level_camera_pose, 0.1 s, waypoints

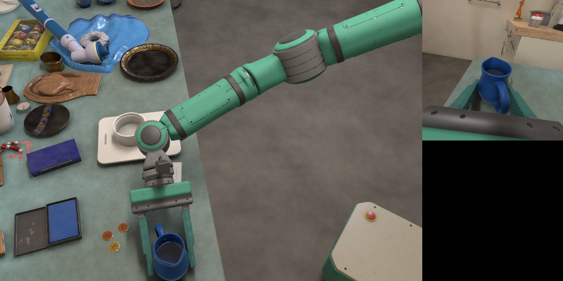R -77 759 324, 18 47 -86, -98 0 -21, 74. Camera 1547, 0 75 66, 100 -1 0
R481690331518547414402500479074

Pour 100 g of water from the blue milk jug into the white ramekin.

R480690332517547413402500480064
